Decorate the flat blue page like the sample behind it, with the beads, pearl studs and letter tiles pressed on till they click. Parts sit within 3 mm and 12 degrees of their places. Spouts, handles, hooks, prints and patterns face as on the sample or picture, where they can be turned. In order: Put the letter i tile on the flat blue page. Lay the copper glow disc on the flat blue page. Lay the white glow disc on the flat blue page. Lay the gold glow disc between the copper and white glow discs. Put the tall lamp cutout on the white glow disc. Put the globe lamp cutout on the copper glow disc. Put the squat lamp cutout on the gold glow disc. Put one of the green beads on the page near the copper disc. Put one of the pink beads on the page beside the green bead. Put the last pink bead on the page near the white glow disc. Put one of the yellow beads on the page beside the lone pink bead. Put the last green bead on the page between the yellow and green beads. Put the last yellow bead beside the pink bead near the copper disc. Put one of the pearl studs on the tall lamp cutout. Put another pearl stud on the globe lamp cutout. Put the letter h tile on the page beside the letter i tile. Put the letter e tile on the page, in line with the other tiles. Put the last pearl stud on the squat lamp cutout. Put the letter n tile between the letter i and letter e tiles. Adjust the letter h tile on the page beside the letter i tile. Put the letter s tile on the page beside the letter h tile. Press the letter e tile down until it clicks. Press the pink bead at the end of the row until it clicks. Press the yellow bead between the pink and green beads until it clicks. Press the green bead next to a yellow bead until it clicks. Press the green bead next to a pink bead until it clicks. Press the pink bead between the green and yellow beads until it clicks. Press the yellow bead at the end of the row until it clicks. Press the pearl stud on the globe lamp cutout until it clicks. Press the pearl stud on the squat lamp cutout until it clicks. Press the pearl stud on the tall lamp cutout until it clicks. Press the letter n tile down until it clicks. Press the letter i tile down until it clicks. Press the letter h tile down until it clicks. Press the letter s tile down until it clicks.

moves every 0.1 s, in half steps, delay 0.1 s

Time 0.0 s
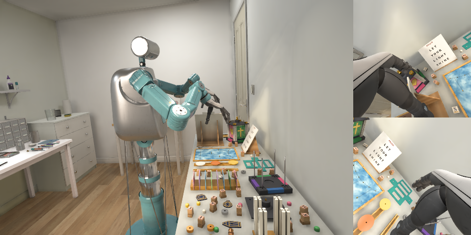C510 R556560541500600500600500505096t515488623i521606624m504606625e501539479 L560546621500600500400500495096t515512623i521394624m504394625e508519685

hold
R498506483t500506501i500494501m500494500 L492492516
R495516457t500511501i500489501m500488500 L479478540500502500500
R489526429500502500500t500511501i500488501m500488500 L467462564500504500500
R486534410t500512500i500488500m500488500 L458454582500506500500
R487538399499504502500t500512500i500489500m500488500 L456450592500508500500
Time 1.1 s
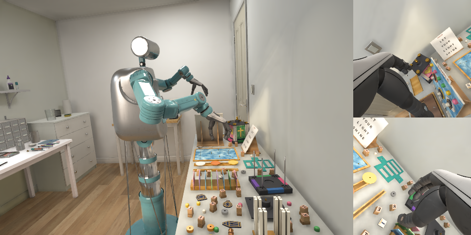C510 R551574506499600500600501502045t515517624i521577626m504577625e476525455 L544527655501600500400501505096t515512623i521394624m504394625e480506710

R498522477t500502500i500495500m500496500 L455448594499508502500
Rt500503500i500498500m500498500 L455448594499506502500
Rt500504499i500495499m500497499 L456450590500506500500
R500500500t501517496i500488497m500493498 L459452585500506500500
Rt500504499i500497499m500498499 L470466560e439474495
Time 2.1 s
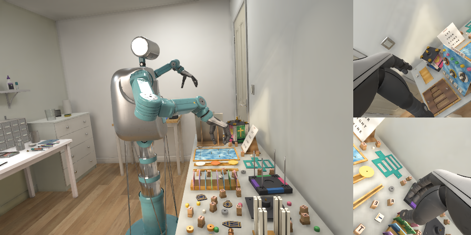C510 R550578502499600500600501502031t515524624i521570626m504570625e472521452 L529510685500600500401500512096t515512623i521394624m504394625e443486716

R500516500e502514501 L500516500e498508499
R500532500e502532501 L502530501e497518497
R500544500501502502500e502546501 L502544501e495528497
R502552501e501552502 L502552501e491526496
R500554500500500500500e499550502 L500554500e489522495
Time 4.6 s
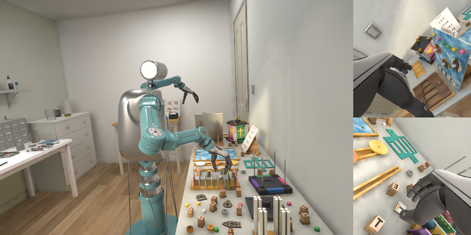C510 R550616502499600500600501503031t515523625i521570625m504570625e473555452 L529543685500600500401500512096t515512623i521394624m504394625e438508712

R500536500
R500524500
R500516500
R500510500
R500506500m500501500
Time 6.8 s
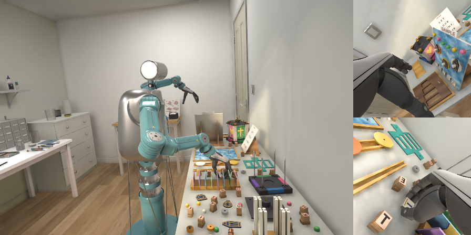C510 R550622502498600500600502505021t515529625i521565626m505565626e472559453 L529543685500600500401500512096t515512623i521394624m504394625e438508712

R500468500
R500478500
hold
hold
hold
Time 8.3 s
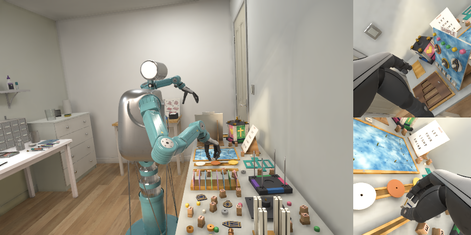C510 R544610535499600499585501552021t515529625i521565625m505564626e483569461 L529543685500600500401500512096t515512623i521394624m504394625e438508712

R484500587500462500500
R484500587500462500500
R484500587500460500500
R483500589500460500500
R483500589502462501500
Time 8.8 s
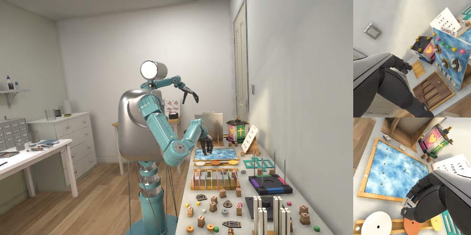C510 R540610558500600498561502579021t515529625i521565625m505564626e495579475 L529543685500600500401500512096t515512623i521394624m504394625e438508712

R484502587501462502500
R484504587500462500500
R484506587500462500500
R484512585500462500500
R486520577500464500500
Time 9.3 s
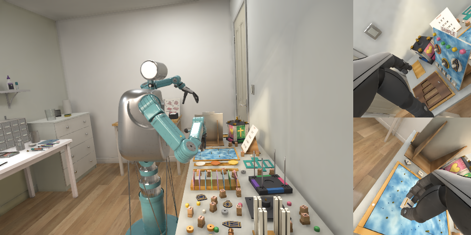C510 R536611581500600498530502595021t515529625i521565625m505564626e507583492 L529543685500600500401500512096t515512623i521394624m504394625e438508712

R490530555502472501500
R494536531502484501500
R497530512
R499518504500498500500
R500508500
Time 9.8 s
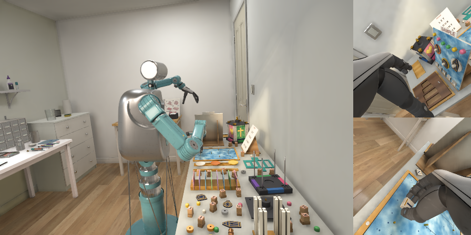C510 R534619592500600498513502599021t515529625i521565625m505564626e511585503 L529543685500600500401500512096t515512623i521394624m504394625e438508712

hold
hold
hold
R498502499
R498506499
R498506499
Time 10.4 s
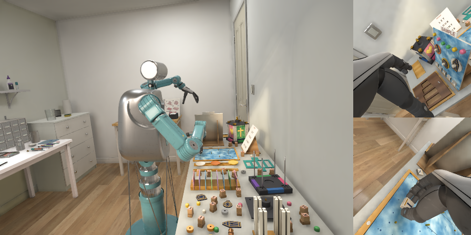C510 R534620592500600498513502599021t515529625i521565625m505564626e510585503 L529543685500600500401500512096t515512623i521394624m504394625e438508712

R500506500
R500506500
R500506500
hold
hold
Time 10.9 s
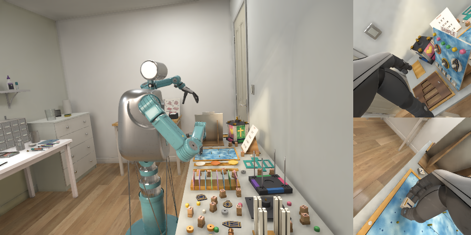C510 R534621592500600498513502599021t515529624i521565625m505564626e510586502 L529543685500600500401500512096t515512623i521394624m504394625e438508712

hold
Rt501502500i500499500m500499500
R500502500t500499500i500499500m500499500
R500500500i500501500m500501500
R500498500t500498500i500502500m500502500
R500490500t500498500i500503500m500503500
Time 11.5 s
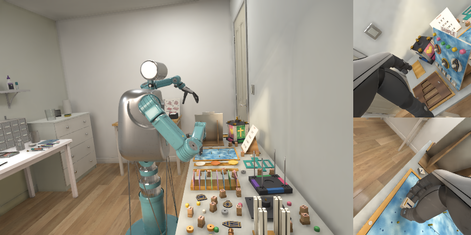C510 R534621592500600498513502599023t515528625i521566625m505565626e509586503 L529543685500600500401500512096t515512623i521394624m504394625e438508712

R501482498t500497500i500503500m500503500
R506470485500504500500t500492500i500508500m500509500
R512460468500510500500t500492500m500508499
R522464440502520501500
R532472415502528501500
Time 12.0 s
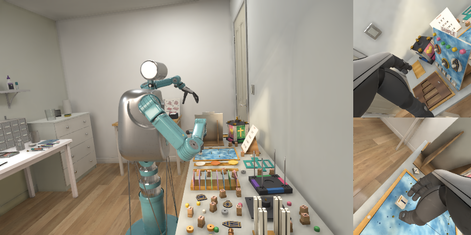C510 R536614587500600498518502598039t515520625i521574625m504574626e511584500 L529543685500600500401500512096t515512623i521394624m504394625e438508712

R537480404502532501500
R538484402500534500500
R538488402500534500500
R537490404501534498500
R535496412501530498500
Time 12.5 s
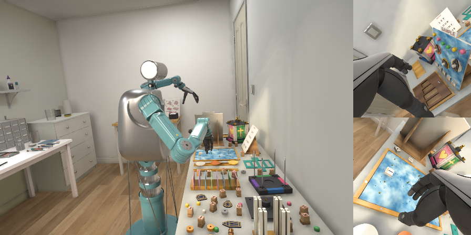C510 R545609562500600500546500589042t515518625i521575625m504575625e503579480 L529543685500600500401500512096t515512623i521394624m504394625e438508712

R530500423500526500500
R521506443500518500500
R513510464500508500500
R506508483
hold
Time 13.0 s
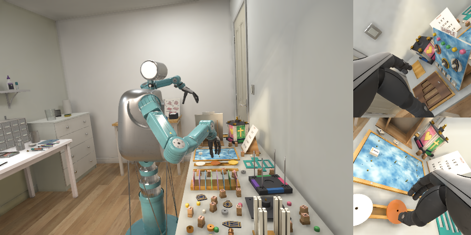C510 R551610546500600500560500580042t515518625i521575625m504575625e495573469 L529543685500600500401500512096t515512623i521394624m504394625e438508712

R500502500
hold
R500504500t500498500i500502500m500502500
R499518502t500492500i500508500m500508500
R499530502t500487500i500513500m500513500
R500524500t500487500i500513500m500513500
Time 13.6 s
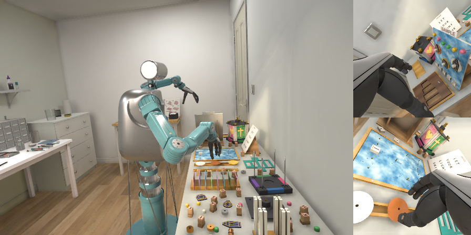C510 R551613546500600500560500580050t515514625i521579625m504580625e495573469 L529543685500600500401500512096t515512623i521394624m504394625e438508712

R500510500
hold
hold
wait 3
R500502500
R500516500
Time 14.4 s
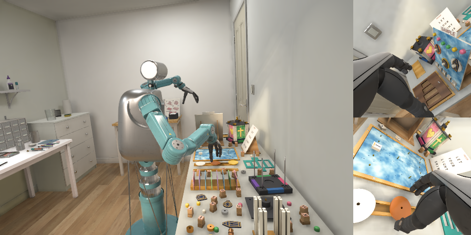C510 R551615546500600500560500580072t515503625i521590625m504590625e494574469 L529543685500600500401500512096t515512623i521394624m504394625e438508712

R499532502
R499534502
R499526502
R500516500
R500508500500502500500
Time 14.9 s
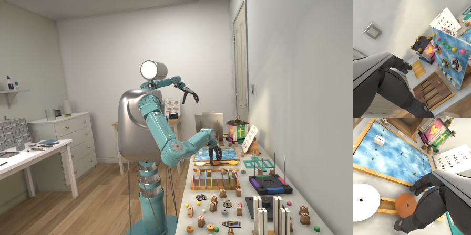C510 R551622546500600500560500580072t515503625i521590625m504590625e492576470 L529543685500600500401500512096t515512623i521394624m504394625e438508712

R500504500
hold
hold
Rt500504500i500495500m500495500
hold
Ri500495500m500495500
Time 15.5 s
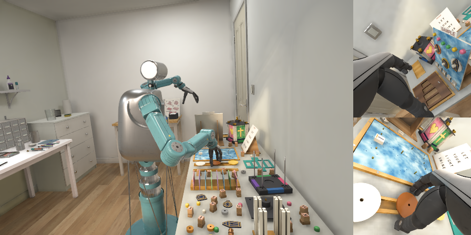C510 R551623546500600500561500579068t515505625i521588625m504588625e492577471 L529543685500600500401500512096t515512623i521394624m504394625e438508712

Rt500503500i500495500m500495500
Rt500503500i500495500m500495500
Rt500503500i500495500m500495500
Rt500503500i500495500m500495500
Rt500504500i500495500m500495500
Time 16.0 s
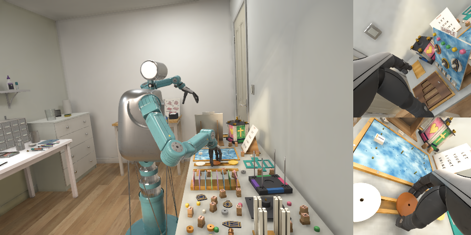C510 R551623546500600500561500579056t515509625i521580625m504581625e492577471 L529543685500600500401500512096t515512623i521394624m504394625e438508712

Ri500495500m500495500
Rt500504500i500495500m500495500
Rt500501500i500499500m499500500
Rt500506499i500498499m500500499
Rt500508499i500497499m500499499
Ri500496499m500497499
Ri500495500
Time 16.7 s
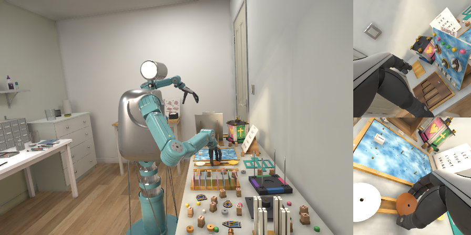C510 R551623546500600500561500579050t515512624i521577625m504578625e492577471 L529543685500600500401500512096t515512623i521394624m504394625e438508712

hold
R500498500
R500494500
R500488500
R500482500
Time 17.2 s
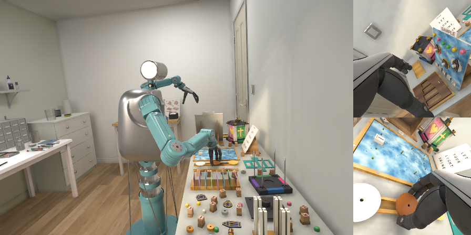C510 R551622546500600500561500579050t515512624i521576625m504577625e492577471 L529543685500600500401500512096t515512623i521394624m504394625e438508712

R500474500
R500468500
R500472500
hold
hold
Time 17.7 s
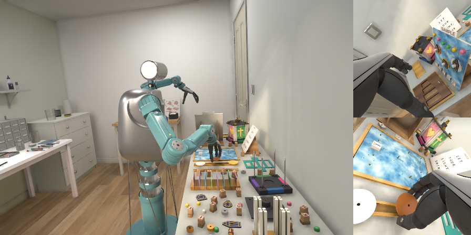C510 R551616546500600500561500579050t515512624i521576625m504577625e494575470 L529543685500600500401500512096t515512623i521394624m504394625e438508712

hold
R506486516
R511474538
R518480567
R523492587
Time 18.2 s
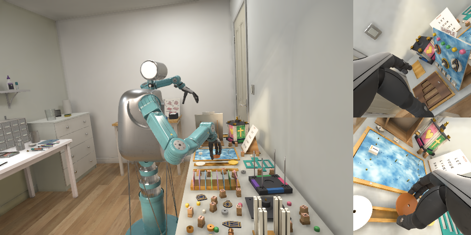C510 R552612550500600500561500579050t515512624i521576625m504577625e497576472 L529543685500600500401500512096t515512623i521394624m504394625e438508712

R527500596
R526504598500502500500
R526508600
R526508600
R528510598
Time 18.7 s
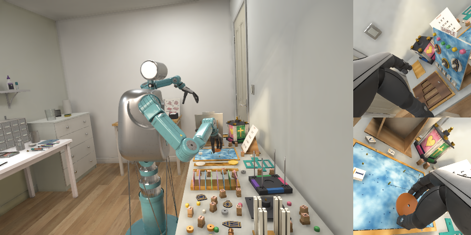C510 R559613574499600500562500579050t515512624i521576625m504577625e510582495 L529543685500600500401500512096t515512623i521394624m504394625e438508712

R527510596501502498500
R524512591
R521512580
R517512560
R512514540
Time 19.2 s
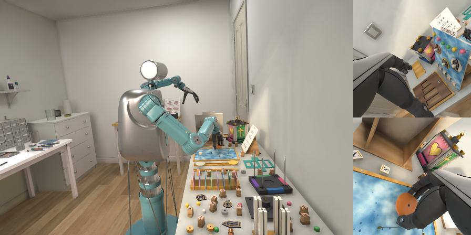C510 R566615599500600500562500578050t515512624i521576625m504577625e517582518 L529543685500600500401500512096t515512623i521394624m504394625e438508712

R507514522
R502512507
R500506500
hold
hold
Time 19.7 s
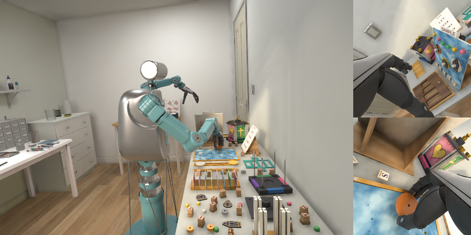C510 R568619604500600500562500578050t515512624i521576625m504577625e518582523 L529543685500600500401500512096t515512623i521394624m504394625e438508712

R500506500
R500510500
R500510500
R500506500
R500506500
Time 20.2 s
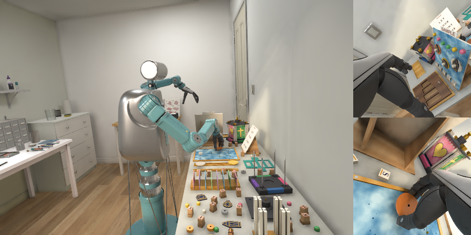C510 R568620604500600500562500578050t515512624i521576625m504577625e517582523 L529543685500600500401500512096t515512623i521394624m504394625e438508712

hold
R500502500
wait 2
R500502500
R500504500
R500504500
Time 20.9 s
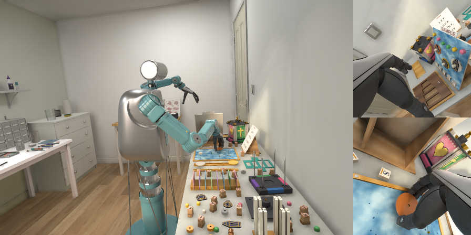C510 R568621604500600500562500578050t515512624i521576625m504577625e517583523 L529543685500600500401500512096t515512623i521394624m504394625e438508712

R500504500
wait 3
Rt500503500i499498500m500499500
R500502500t500499500i500499500m500499500
R500500500i500501500m500501500
R500498500t500499500i500502500m500502500
R500492500t500498500i500503500m500503500
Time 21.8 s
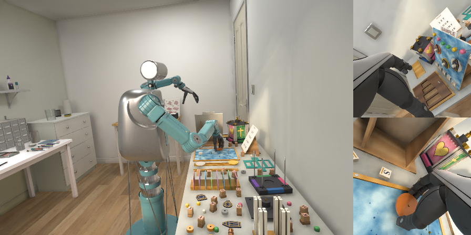C510 R568622604500600500562500578052t515510624i521576626m504577625e517583523 L529543685500600500401500512096t515512623i521394624m504394625e438508712

R499482498t500497500i500503500m500503500
R491470485500494500500t500492500i500511500m500509500
R481462470500486500500i500511500m500510500
R469466453500476500500t500496500
R459476442499466502500
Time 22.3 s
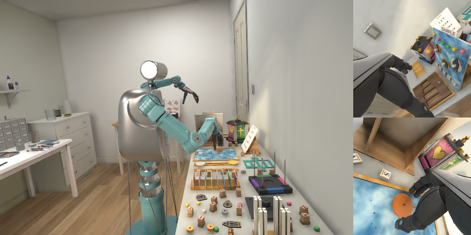C510 R566616601500600500558500581067t515504624i521587626m504586625e518582519 L529543685500600500401500512096t515512623i521394624m504394625e438508712

R453486434499462502500
R454488432499462502500
R454490430500462500500
R454492432500460500500
R452494432499460502500
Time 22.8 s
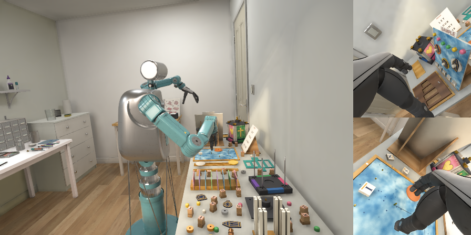C510 R554611585501600500530500596072t515503624i521590626m504590625e515580500 L529543685500600500401500512096t515512623i521394624m504394625e438508712

R454494432499460502500
R454494430499462502500
R454494430499462502500
R454496432499460502500
R454496432499460502500
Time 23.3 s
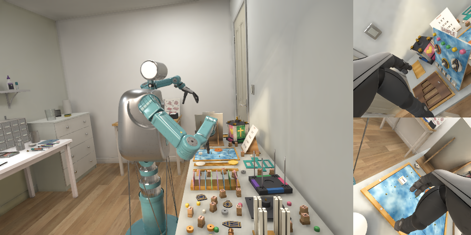C510 R542609567501600500494500600072t515503624i521590626m504590625e509576483 L529543685500600500401500512096t515512623i521394624m504394625e438508712

R454498432499462502500
R456502437500466500500
R467508450500476500500
R477512467498486501500
R490508483
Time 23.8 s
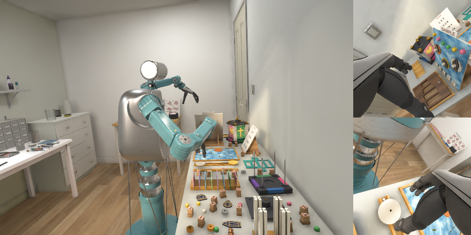C510 R530609550501600501464499593072t515503624i521590626m504590625e502570471 L529543685500600500401500512096t515512623i521394624m504394625e438508712

R497504495
R500500500500500500500
hold
R500504500
R500518500
R500534500
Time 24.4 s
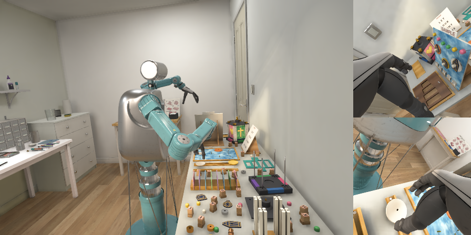C510 R529611548500600500461500592072t515503624i521590626m504590625e501570470 L529543685500600500401500512096t515512623i521394624m504394625e438508712

R501542498
R499542498
R498534499
R500524500
R500516500
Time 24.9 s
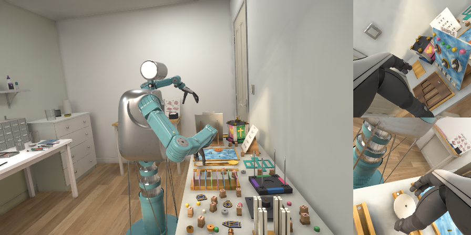C510 R528620548500600500461500592072t515503624i521590626m504590625e498573471 L529543685500600500401500512096t515512623i521394624m504394625e438508712

R500510500
hold
hold
hold
Rt500506500i500496500m500495500
hold
